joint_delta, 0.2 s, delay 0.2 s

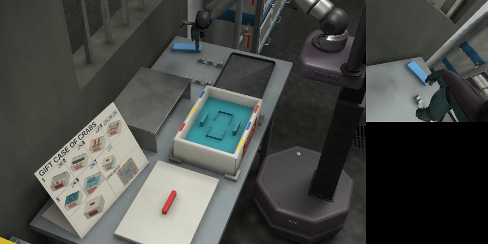R joints 9 63 23 76 103 -52 -65, 679 -40 134, 1 0 -100, 51 -86 0, 68, tips 15 5 125, 24 88 125, 7 89 125, -10 40 66, -21 39 60. Torso joints 825. Base. Camera -12 1779 1429, 28 -67 -69, -92 -39 0

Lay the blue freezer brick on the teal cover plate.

R532645510223560436370501t500500500i500499501m500499501r500500500l500500500 B500500500
